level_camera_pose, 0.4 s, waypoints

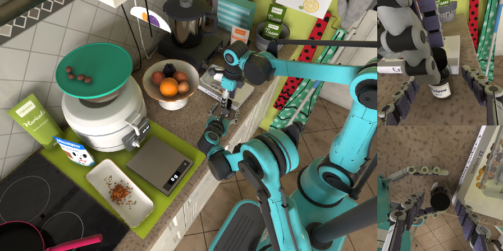R 150 851 669, 1 100 0, 54 0 84, 62. L 149 911 668, 36 38 85, 92 0 -39, 80. Camera 1848, -1 84 54, 100 2 0
R538713417501600500554500584062 L537728417536538585592500461080

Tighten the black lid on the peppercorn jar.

R538705417 L536727415
